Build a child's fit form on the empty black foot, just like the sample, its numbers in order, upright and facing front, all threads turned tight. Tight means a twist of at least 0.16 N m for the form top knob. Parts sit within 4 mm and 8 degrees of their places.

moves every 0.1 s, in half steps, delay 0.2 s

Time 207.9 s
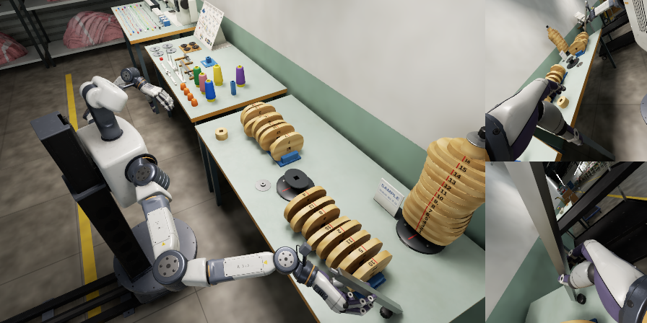C544 R571701329598515511510504401016t512530626i521561627m503562627r490540562l479539556e440704347 L388705563530594483418534546096t515512623i521394624m504394625r487393622l472396602e292718577

R473498497
R479498498
R487498499
R493498497
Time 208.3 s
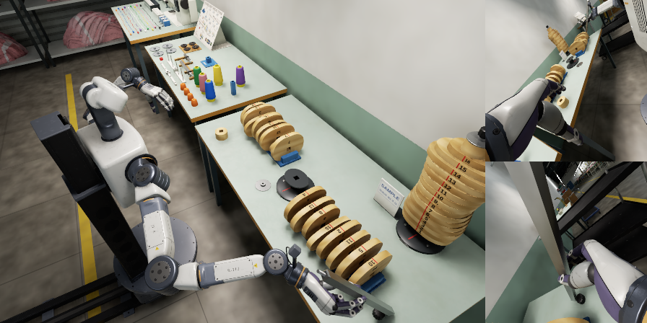C544 R565701328598515511510504401016t512530626i521561627m503562627r490540562l479539556e434707346 L388705563530594483418534546096t515512623i521394624m504394625r487393622l472396602e292718577

R497498500
hold
hold
hold
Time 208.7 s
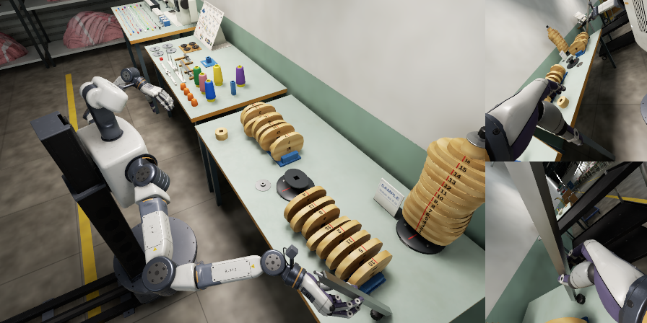C544 R564701328598515511510504401016t512530626i521561627m503562627r490540562l479539556e434707346 L388705563530594483418534546096t515512623i521394624m504394625r487393622l472396602e292718577

R498498504500502500500
R495500506500504500500
R491500509500508500500
R488500511500512500500e502522506
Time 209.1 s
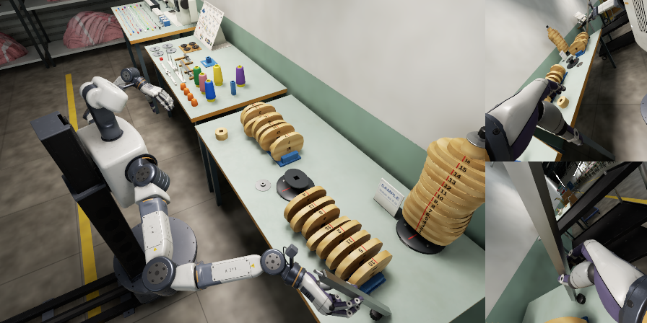C544 R564701328598515509509505400016t512530626i521561627m503562627r490540562l479539556e434707346 L388705563530594483418534546096t515512623i521394624m504394625r487393622l472396602e292718577

R487500516500514500500e506526508
R484500519500516500500e509524509
R482500523500520500500e510516507
R479500525500522500500e513504505
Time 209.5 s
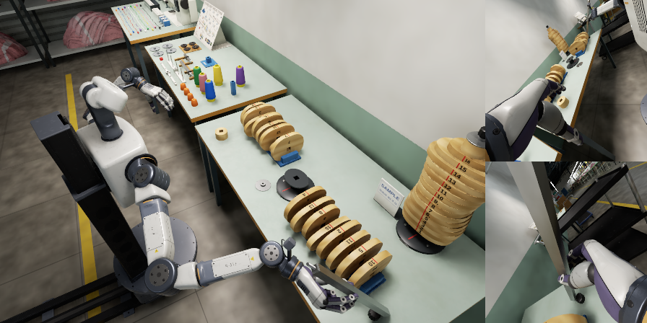C544 R561701331599515499498505400016t512530626i521561627m503562627r490540562l479539556e435712347 L388705563530594483418534546096t515512623i521394624m504394625r487393622l472396602e292718577

R479498530500524500500
R480498531500526500500
R482498533499526498500
R483500534500526500500
